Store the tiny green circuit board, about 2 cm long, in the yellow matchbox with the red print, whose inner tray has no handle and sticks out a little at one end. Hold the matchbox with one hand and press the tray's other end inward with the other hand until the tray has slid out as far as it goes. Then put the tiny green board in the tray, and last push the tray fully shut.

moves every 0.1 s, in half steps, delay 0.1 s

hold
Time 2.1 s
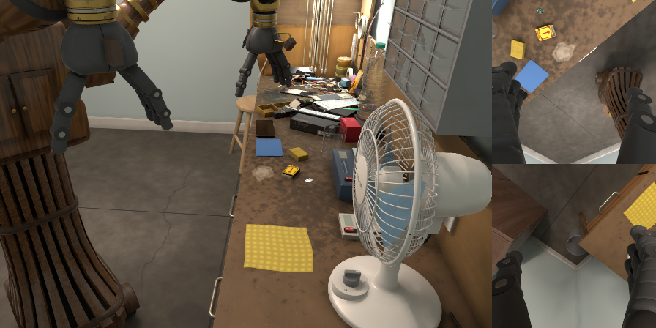C529 R452555377500600500577500563126t500425645i523574647m500574647r477574647e379525413 L512575492500600500423500437126t500576645i523426647m500426647r477426647e460507559

hold
hold
hold
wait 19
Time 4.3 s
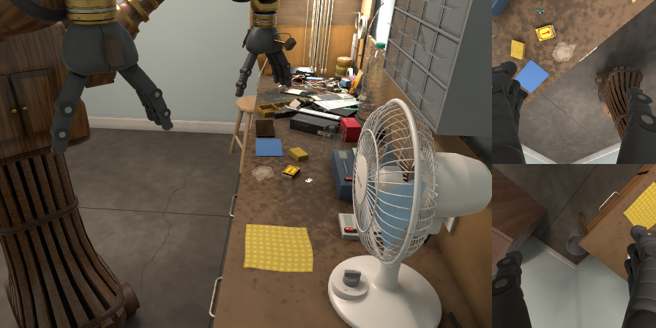C529 R452555377500600500577500563126t500425645i523574647m500574647r477574647e380525413 L512575492500600500423500437126t500576645i523426647m500426647r477426647e460507559

R496498503 L497498501
L495496504
R501496503e503508499
R503502499e504508497 L502502501
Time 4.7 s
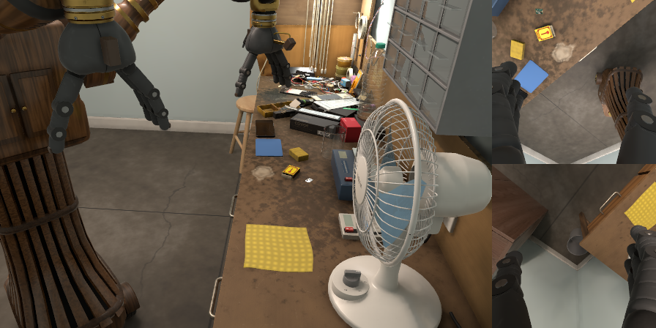C529 R451555377500600500578500563126t500425645i523574647m500574647r477574647e379525413 L512575491500600500422500437126t500576645i523426647m500426647r477426647e460507559

Re504508497 L502502501
hold
hold
hold
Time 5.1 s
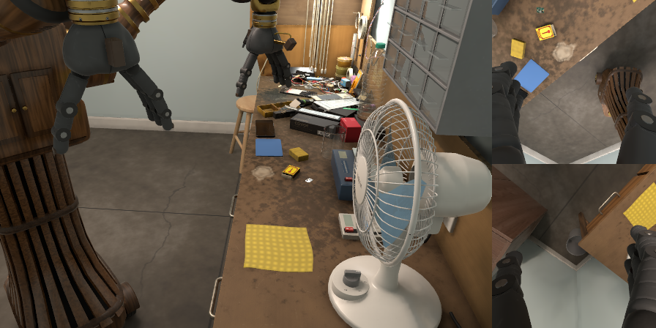C529 R452555378500600500577500564126t500425645i523574647m500574647r477574647e380526413 L512575492500600500423500436126t500576645i523426647m500426647r477426647e460507560

R497502496 L501500494
R498502495e498500499
hold
hold
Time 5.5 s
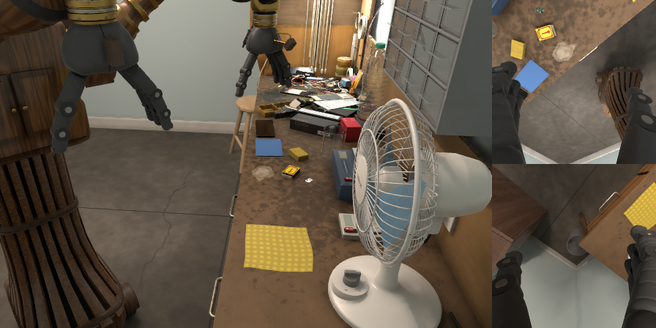C529 R452555377500600500577500563126t500425645i523574647m500574647r477574647e380525413 L512576492500600500423500437126t500576645i523426647m500426647r477426647e460507559

L500498500
R499498502 L499500502
hold
hold
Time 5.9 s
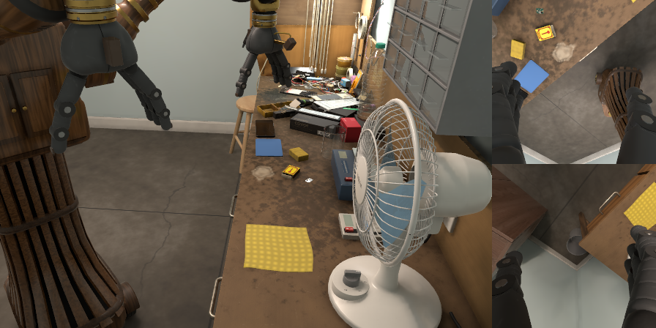C529 R452555377500600500577500563126t500425645i523574647m500574647r477574647e380526413 L512575492500600500423500437126t500576645i523426647m500426647r477426647e460507559

hold
hold
L500498500
hold
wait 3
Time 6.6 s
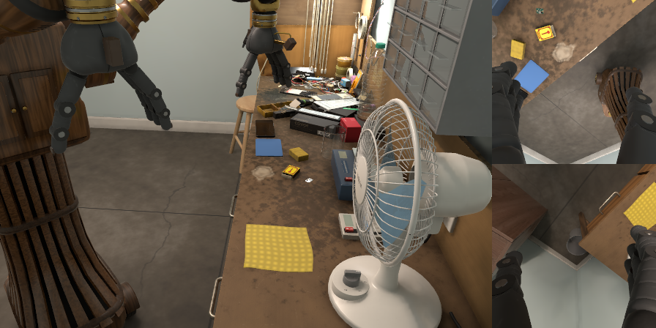C529 R452555377500600500577500563126t500425645i523574647m500574647r477574647e380526413 L512575492500600500423500437126t500576645i523426647m500426647r477426647e460507559

hold
Rr500506498
Rr500516492
Rr500516492
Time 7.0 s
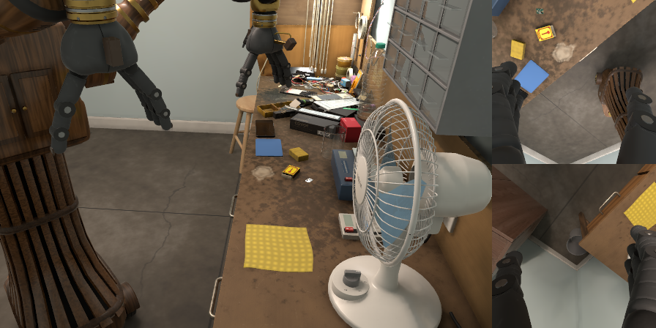C529 R452555377500600500577500563126t500425645i523574647m500574647r477575646e380526413 L512575491500600500423500437126t500576645i523426647m500426647r477426647e460507559

Rr500522486
hold
hold
R498498499r500504496
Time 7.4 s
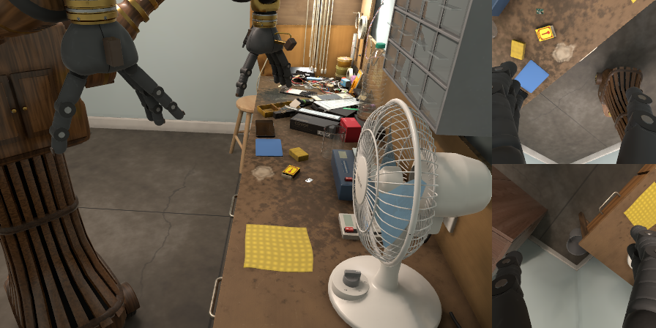C529 R452555377500600500577500563126t500424645i523574647m500574647r477598633e380526413 L512575491500600500423500437126t500576645i523426647m500426647r477426647e460507559

R499500502r500504496
R496496507 L495496504
R495486504e494470508 L497488501e499486497
R497474496e497468501 L500474496e501470494
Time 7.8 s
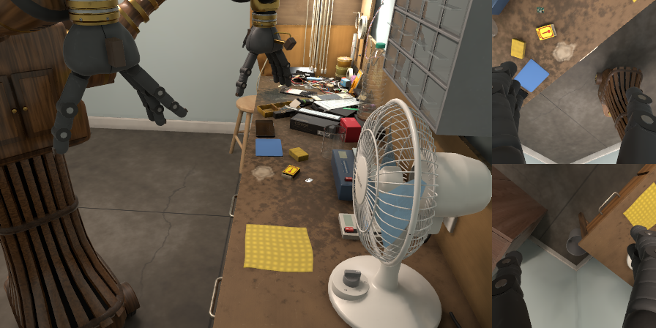C529 R452555378500600500577500564126t500424645i523574647m500574647r477599632e379523414 L512575492500600500423500436126t500576645i523426647m500426647r477426647e460507560

R498460495e503470495 L500460496e498456495
R499450497e508486488 L499450497e498452495
R503446499e507484490 L501446498e496450495
R503452499e505470496 L502452501e499454497
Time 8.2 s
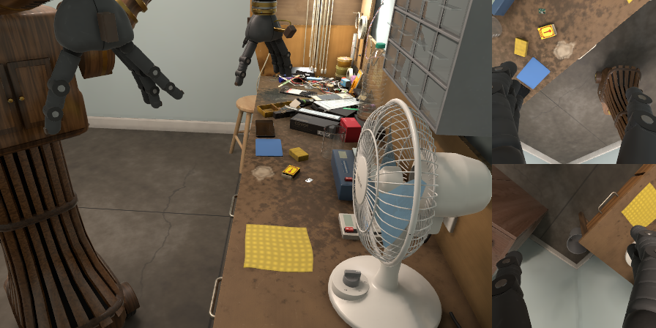C529 R452547377500600500577500563126t500424645i523574647m500574647r477599632e379518413 L512567492500600500423500437126t500576645i523426647m500426647r477426647e459499559

R500456500e500460500 L500456500e500458500
R500456500e500456500 L500456500e500456500
R499458502e499452502 L499460502e501460503
R499470502e491428513 L496472503e504470506
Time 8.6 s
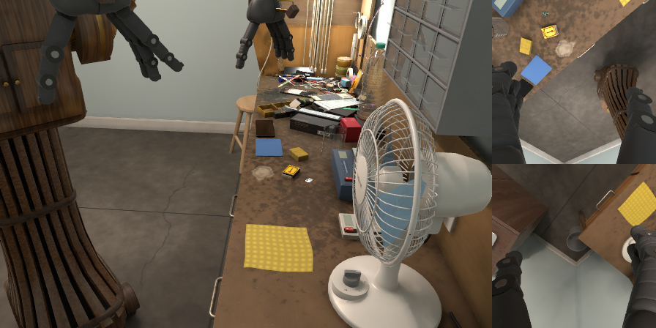C529 R452536377500600500577500563126t500424645i523574647m500574647r477599632e380509412 L513556491500600500423500437126t500576645i523426647m500426647r477426647e460488558

R495486504e489446512 L495486504
R497494505e498490504 L496494507
R505500503e506522496 L500498504
Re509526491
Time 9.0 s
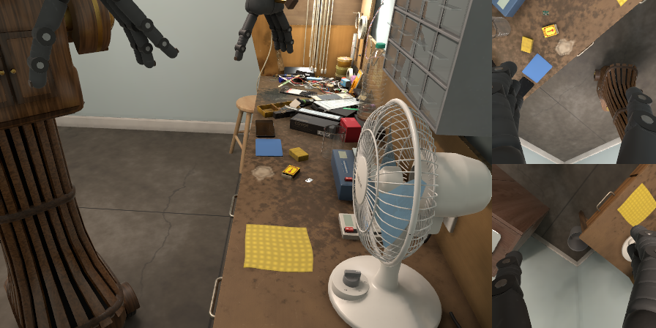C529 R451533377500600500577500563126t500424645i523574647m500574647r477599632e378500414 L512553492500600500423500437126t500576645i523426647m500426647r477426647e460485559

hold
Rt500504500i500496500m500496500r500503497 L500500504500498500500t500496500i500504500m500504500r500504500
Rt500512500i500488500m500488500e500500500 L512502515498490499500t500488500i500512500m500512500r500512500
L528510523496478495500t500488500i500512500m500512500r500512500
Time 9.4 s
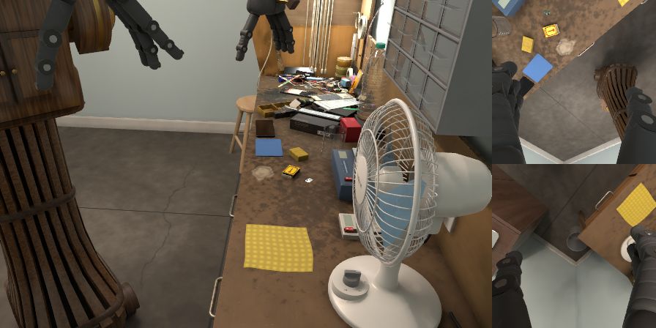C529 R452533377500600500577500564126t500425645i523573647m500573647r477599632e380503413 L512553492500600500423500436126t500575645i523427647m500427647r477427647e460485560

R500500500t500510499i500490499m500490499 L540520532496470495500t500490500i500511500m500511500r500511500
R503500499t500508499i500489499m500489499 L548526538496464495500t500493500i500511500m500511500r500511500
Rt500506500i500489500m500489500 L547530540496462495500t500494500i500511500m500511500r500511500
Rt500506500i500488500m500488500 L544532538496460495500t500494500i500511500m500511500r500511500
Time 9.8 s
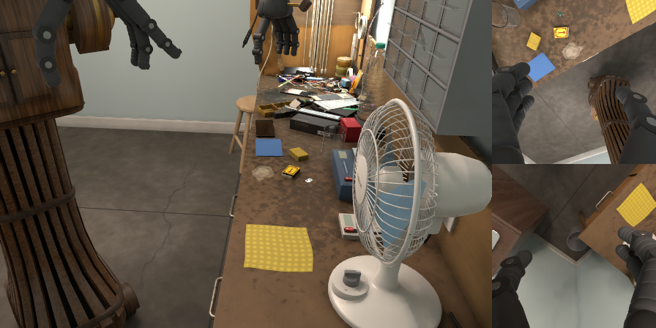C529 R452533377500600500577500563101t500439645i523557647m500557647r477599633e379503413 L521557499503600497439499421102t500562646i523442647m500442647r477442647e464496567

Rt500507500i500487500m500487500 L540534536496460495500t500493500i500511500m500511500r500511500
Rt500508500i500488500m500488500 L539540533496460495500t500492499i500511500m500511500r500511500
Rt500509500i500488500m500488500 L536546530496460498500t500491499i500511500m500511500r500511500
Rt500509500i500488500m500488500 L533548528496460498500t500490500i500505500m500505500r500505500
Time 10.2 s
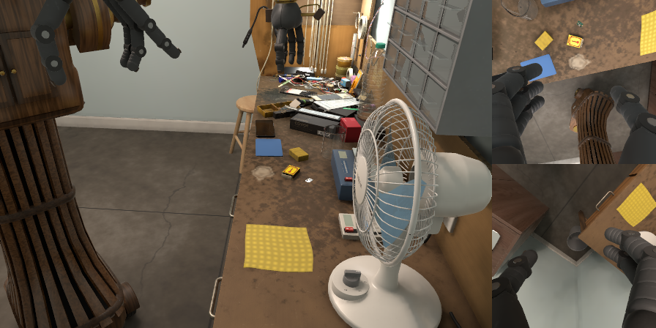C529 R452533377500600500577500563079t500445645i523543646m500543646r477599633e380503413 L530565507507600494466497406081t500555646i523456647m500456647r477456647e467512573

Rt500510500i500488500m500488500 L528550525496460498500t500490500i500505500m500505500r500505500
Rt500510500i500488500m500488500 L526552520497460501500t500490500
Rt500510500i500488500m500488500e496490503 L524554514497460501500t500490500
Rt500511500i500488500m500488500 L520556513497460501500t500496499i500505499m500505499r500505499
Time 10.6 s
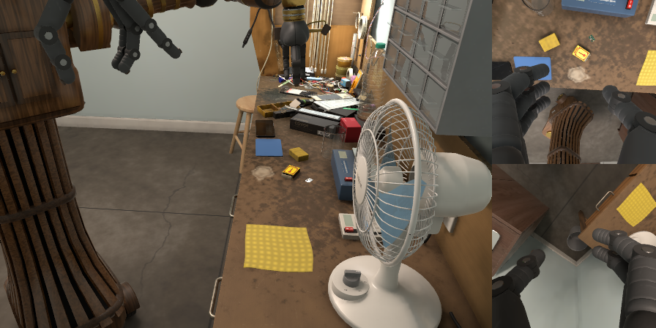C529 R452533377500600500577500563055t500456645i523529647m500529647r477599633e380504413 L537577512509599493496494400063t500544645i523463647m500463647r477463647e470527575

R497498501t500512500i500490500m500490500 L517560506496462503500t500498500i500501500m500501500r500501500
Rt500512500i500495500m500495500 L514562503498462504500t500495500i500502500m500502500r500502500
R498498499t500513500i500497500m500497500 L511562497498460504500t500498500i500499500m500499500r500499500
Rt500513499i500498500m500498500 L507562490498460504500i500499500m500499500r500499500
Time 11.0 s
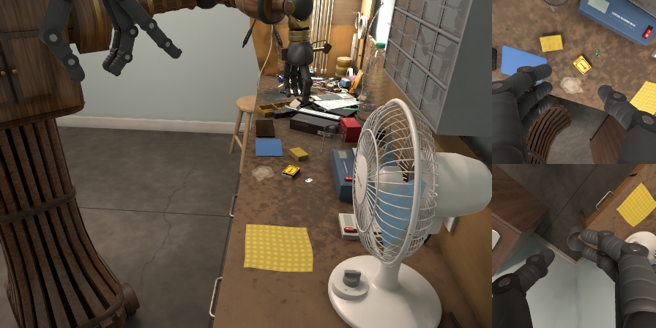C529 R452533377500600500577500563031t500468646i523517647m500517647r477599633e379501414 L541591514509599494527492404056t500539645i523465647m500465647r477465647e471526573

Rt500505500 L505564485500460504500
Rt500506498i500494498m500494498r500503498 L503566481500460504500
Rt500504500i500499500m500499500r500504496 L498566477500460504500
R499500502t500505500i500501500m500501500 L491564473499460506500
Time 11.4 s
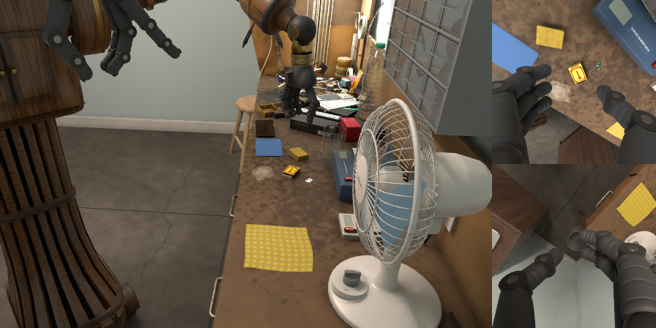C529 R452533377500600500577500563019t500478645i523514646m500514646r477599632e379502413 L543606511506600496555493417055t500537645i523465647m500465647r477465647e475514561

Rt500502501i500502501m500502501 L488562467501462507500
R497498501t500506498i500496499m500496499r500499501 L485560459502464505500
R498498499t500502500i500501500m500501500r500501500 L484556456503468504500
R498500499 L485546463503472504500
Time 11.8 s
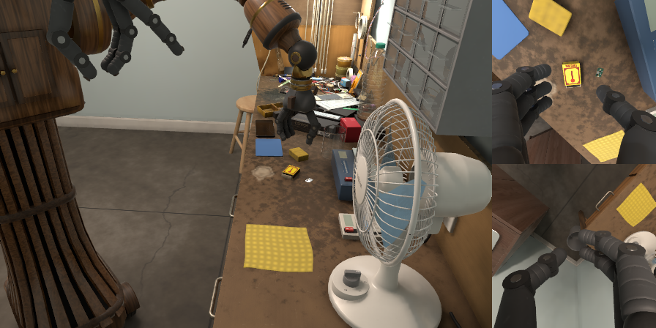C529 R452533377500600500577500563014t500482645i523514646m500514646r477602629e379500414 L540620504502600499578498437055t500537645i523465647m500465647r477465647e481511542

L490524479501484503500
L496506494
hold
Rr500502498 L497498505500500500500
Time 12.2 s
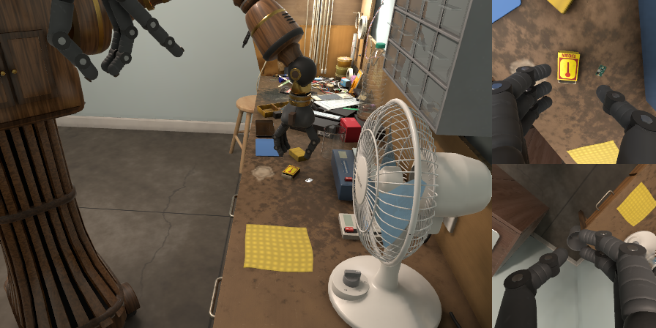C529 R452533377500600500577500563014t500483645i523515646m500515646r477601630e379500414 L539627498500600500585500448055t500537645i523465647m500465647r477465647e483512532

R496496503
R503498499
L501500498
L501500498
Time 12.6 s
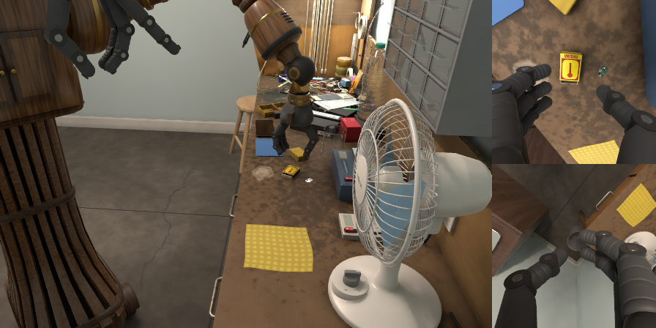C529 R451532378500600500577500563014t500483645i523515646m500515646r477601631e379502413 L538626499500600500585500448055t500537645i523465647m500465647r477465647e482512532

hold
hold
hold
Re495486504
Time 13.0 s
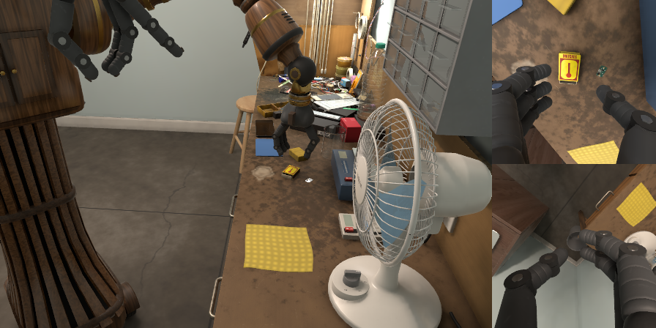C529 R452533377500600500577500563014t500483645i523515646m500515646r477601631e380504413 L538626499500600500585500448055t500537645i523465647m500465647r477465647e482512532

hold
L500500500
L497508501498500499500
L494526504497500496500
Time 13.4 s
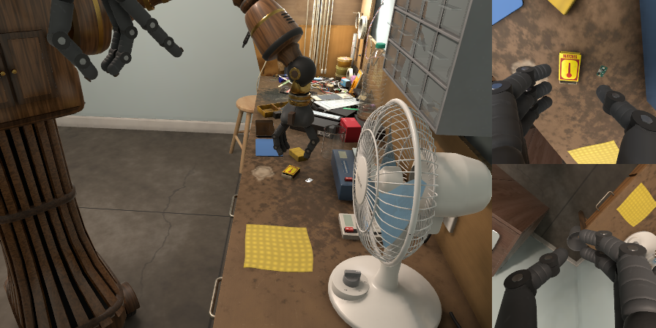C529 R452533377500600500577500563014t500483645i523515646m500515646r477601631e379502413 L538627499500600500585500448055t500537645i523465647m500465647r477465647e482512533

R500498500 L493540505497500496500
L491548504497500496500
L492548503497500496500
L495540502
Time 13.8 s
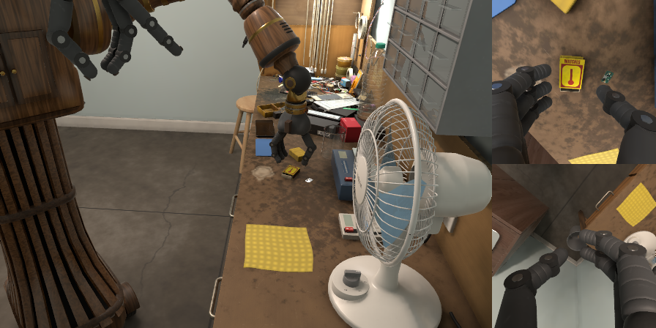C529 R452533377500600500577500563014t500483645i523515646m500515646r477601631e380503413 L537635499503600498585497448055t500537645i523465647m500465647r477465647e483516532

Re498492504 L497530501499500497500
L500524500
L500516500
L499508502
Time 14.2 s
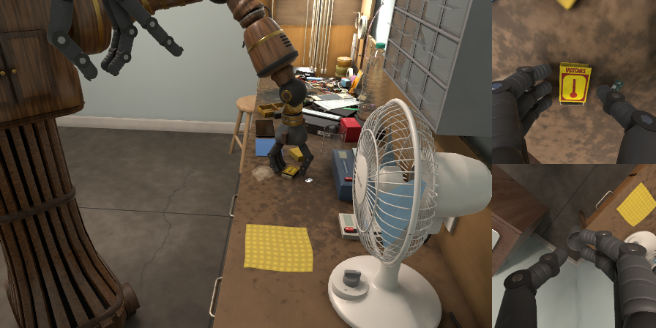C529 R452533377500600500577500563014t500483645i523515646m500515646r477601631e379502413 L536642500504600498585495448055t500537645i523465647m500465647r477465647e485519528

hold
hold
Lt500495500i500505500m500505500r500505500
hold
Lt500495500i500505500m500505500r500505500
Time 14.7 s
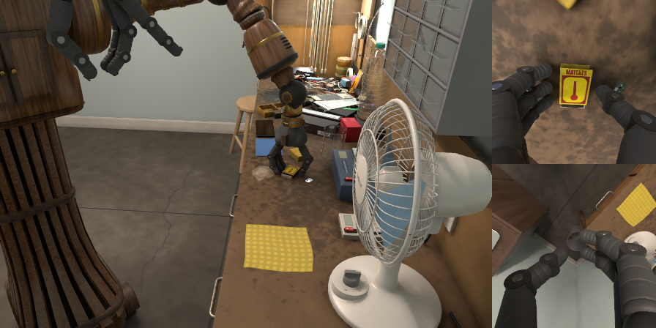C529 R452533377500600500577500563014t500483645i523515646m500515646r477601631e379502413 L536643500504600498585496448052t500536645i523466647m500466647r477466646e485520527

Lt500495500i500505500m500505500r500505500
Lt500495500i500505500m500505500r500505500
Lt500495500i500505500m500505500r500505500
Lt500495500i500505500m500505500r500505500
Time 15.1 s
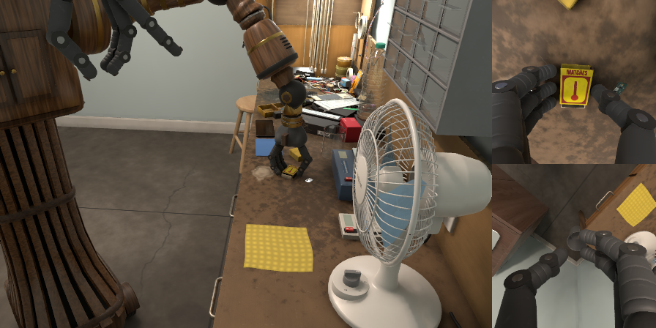C529 R452533377500600500577500563014t500483645i523515646m500515646r477601631e379502413 L536643500504600498585496448042t500530645i523471647m500471647r477471646e485520527

Lt500494500i500505500m500505500r500505500
Lt500495500i500505500m500505500r500505500
Lt500499500i500505500m500505500r500505500
Lt500495499i500502500m500502500r500502500
Lt500486495i500505498m500506498r500505498
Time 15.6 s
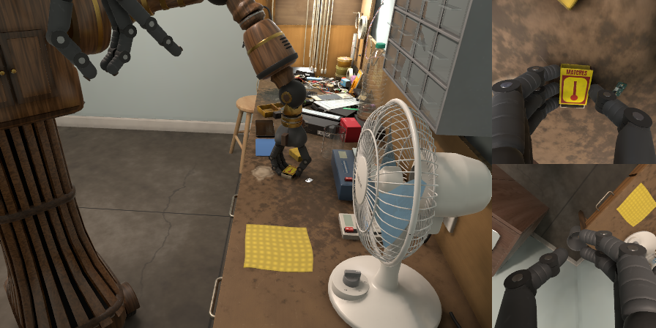C529 R452533377500600500577500563014t500483645i523515646m500515646r477601631e379502413 L536643500504600498585496448033t500527646i523476647m500476647r477476647e485520527

Lt500477491i500509497m500509497r500509497
Lt500476490i500512496m500512496r500511496
L500492500r500512497
L500478500
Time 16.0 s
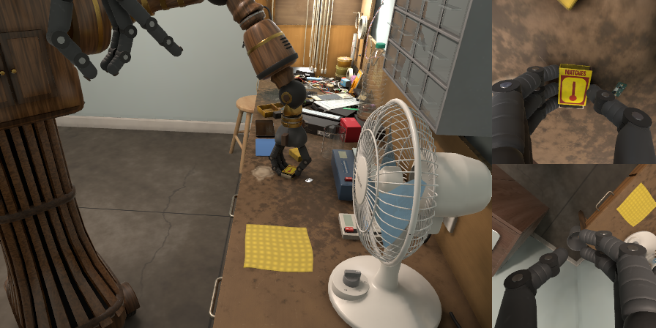C529 R452533377500600500577500563014t500483645i523515646m500515646r477601631e379502413 L536643500504600498585495448030t500524644i523476646m500476646r477476646e485520527

L500464500498502499500t500478492m500513497
L496452498498506499500
L488446492495516497500
L479448485489530495500
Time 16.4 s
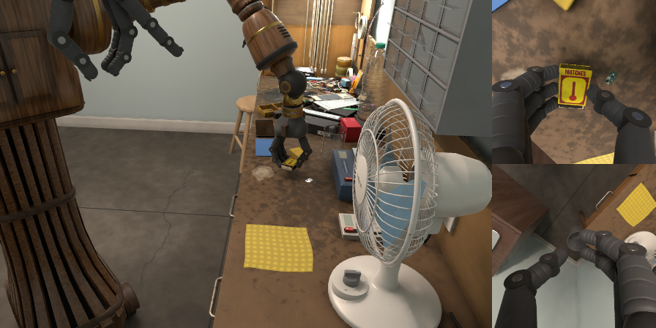C529 R452533377500600500577500563014t500483645i523515646m500515646r477601631e380503413 L536635499505600496583494445030t500524644i523476646m500476647r477476646e483516533

L471456478487540491500
L467462476487546491500
L469468477487544491500
L474474480486538493500
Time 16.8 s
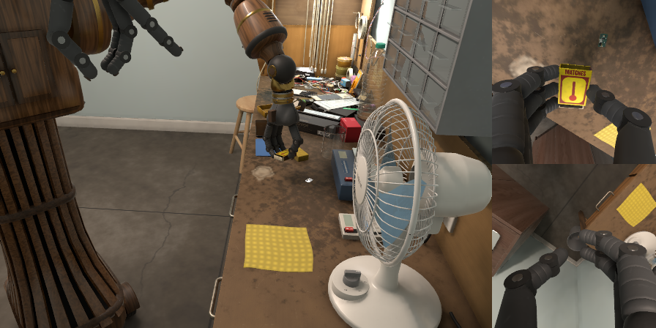C529 R452533377500600500577500563014t500483645i523515646m500515646r477601631e380503413 L530625494508598484562483423030t500524644i523476646m500476647r477476646e479513550

L482484486491526495500
L492494494496510498500
hold
hold
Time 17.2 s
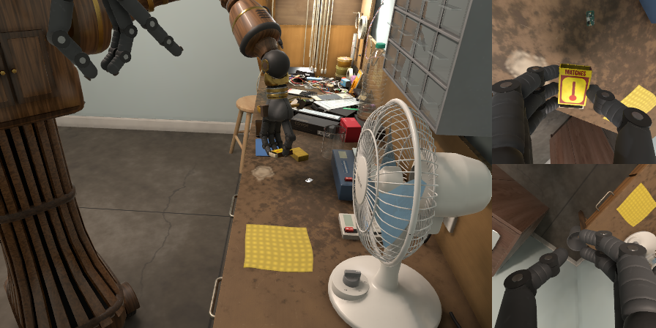C529 R452533377500600500577500563014t500483645i523515646m500515646r477601631e380503413 L527622491509597478548476416030t500524644i523476646m500476647r477476646e477517560

L500498500500500500500
hold
hold
L499498502
hold
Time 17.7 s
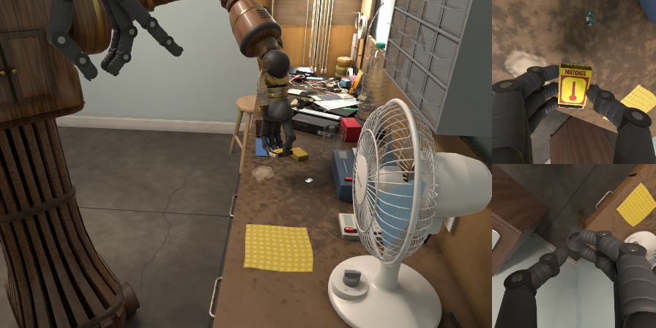C529 R452533377500600500577500563014t500483645i523515646m500515646r477601631e380503413 L527622491509597478548476416030t500524644i523476646m500476647r477476646e477517560

hold
L488498496494514499500
L477496488489528499500
L472496484486534497500
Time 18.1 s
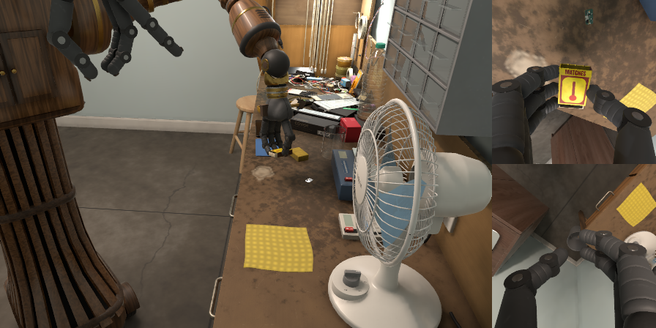C529 R452533377500600500577500563014t500483645i523515646m500515646r477601631e380503413 L526622491508597476545475414030t500524644i523476646m500476647r477476646e476520562

L473494482487534495500
L472496477485534495500
L471494474485532495500e478588543
L472494470486532493500e479596537
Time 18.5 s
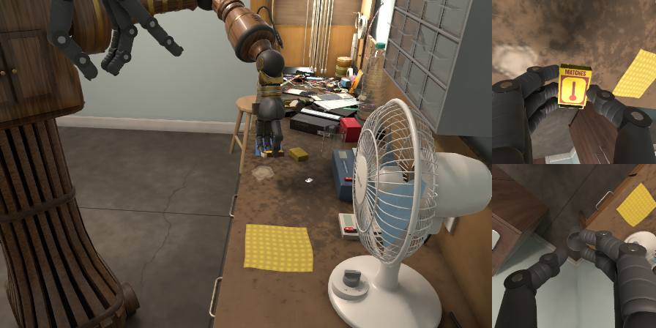C529 R452533377500600500577500563014t500483645i523515646m500515646r477601631e380503413 L519621486503593464520464409030t500524644i523476646m500476647r477476646e473530571

Re499494502 L473494466484532492500
L473490464482532491500e499504502
L472488463483532489500e500504500
L471486460484530487500e493546505
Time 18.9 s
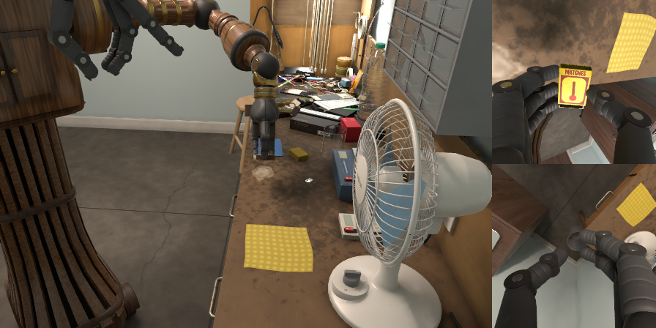C529 R452532377500600500577500563014t500483645i523515646m500515646r477601631e379502413 L513619479498588453495453412030t500523644i523476646m500476647r477476646e470542576

L472484459483530489500e487570504
Re499496502 L474484458482530486500
L475482456482530486500t500479492i500513496m500514495r500513496
L472478454483528485500
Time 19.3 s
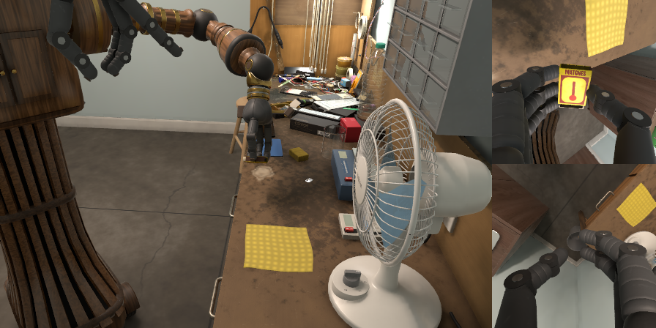C529 R452533377500600500577500563014t500483645i523515646m500515646r477601631e380503413 L507616470495582443470444423030t500523644i523476646m500476647r477476646e468555576

L470478453481528484500
L474476455481528484500
L476476459483524485500
L486486475491514491500
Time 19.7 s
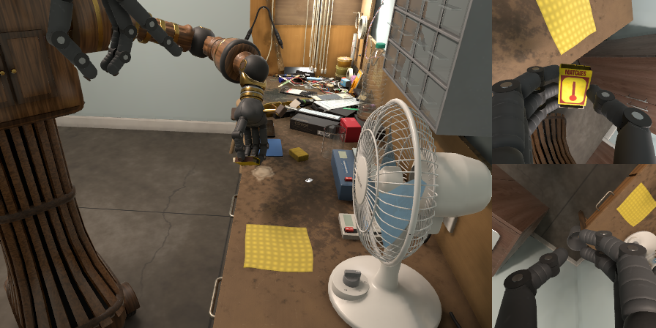C529 R452533377500600500577500563014t500483645i523515646m500515646r477601631e379502413 L501611459490575434448440440030t500524644i523476646m500476646r477476646e466567573

hold
hold
hold
hold
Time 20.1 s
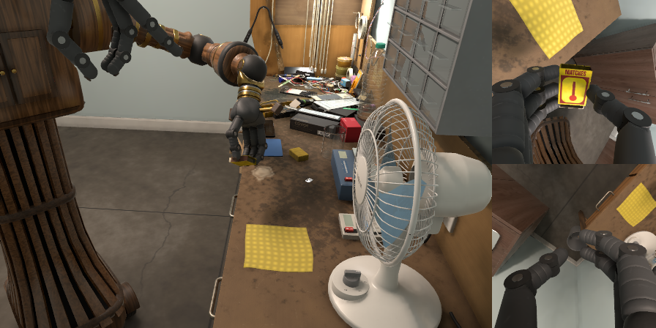C529 R452533377500600500577500563014t500483645i523515646m500515646r477601631e379503413 L499609456489573432442440445030t500524644i523476646m500476646r477476646e465571571

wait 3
R505510494504490497500 L486502475496512495500
R511520488506478492500e504538479 L473502448491526491500
R515532479508470488500e506552471 L463500427489532490500
R517538475510464485500e501552471 L453500416490534488500
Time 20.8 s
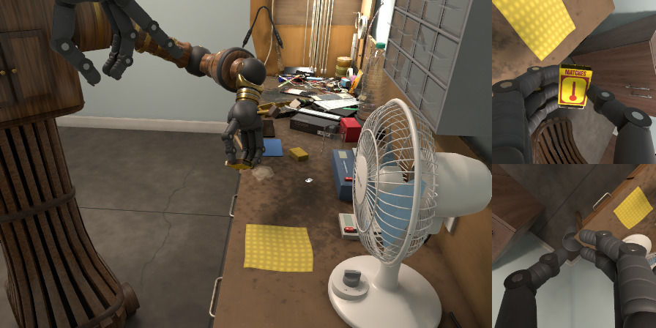C529 R453535376503600502572496569014t500483645i523515646m500515646r477601631e380507411 L496609451485571431435440453030t500524644i523476646m500476646r477476646e463583564

R518548473510456480500 L444500411490534488500
R519552472510448476500 L438498410489534490500
R518556469507446472500 L435498411490534493500
R516560468504448471500 L430498413490534493500
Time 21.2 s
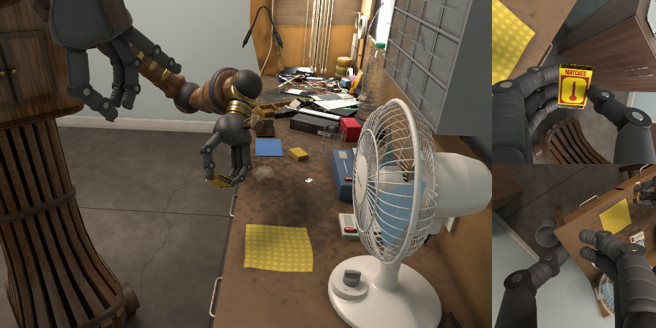C529 R458545371514598513543482588014t500483645i523515646m500515646r477601631e380517404 L485610431472567431421443477030t500524644i523476646m500476646r477476646e456604537

R515564467500448469500 L428496416491532491500
R510562467498448468500 L426490420491532491500
R505562469495450466500 L424476425491532491500
R502562470493452465500 L424464430491532491500
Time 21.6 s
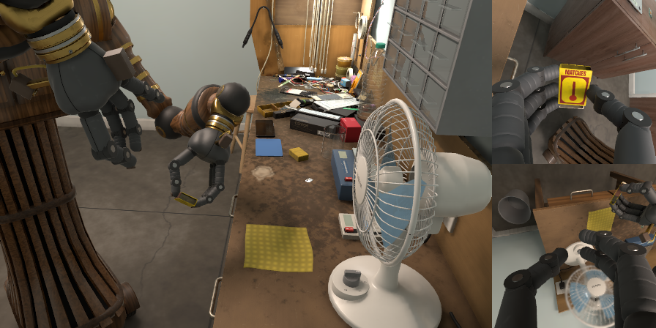C529 R462559363529593523500475597014t500483645i523515646m500515646r477601631e378533397 L469609412459564435415448503030t500524644i523476646m500476646r477476646e446611510

R499564470489452465500 L428458439490530493500
R495564470485454463500 L432458448492528494500
R490566475483456462500 L442464459494524495500
R487566478482458464500 L455470470496518495500
